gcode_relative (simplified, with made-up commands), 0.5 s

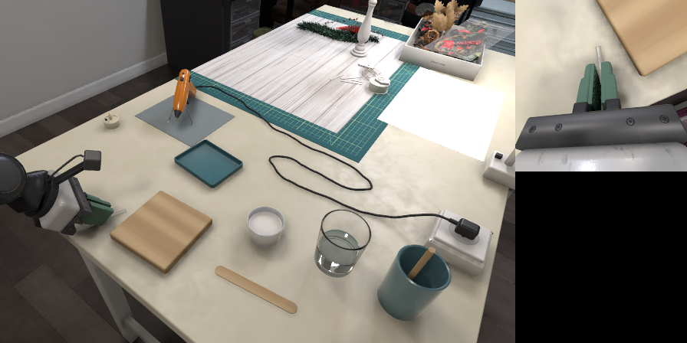R 255 -809 23, -22 -60 -77, -94 34 0, 6. Camera -185 -630 518, 39 -62 -68, -81 -58 7

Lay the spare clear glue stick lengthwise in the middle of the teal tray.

G91 G1 X-0.4 Y-0.9 Z4.4 A0.1 B-0.1 C-0.5 S2.7
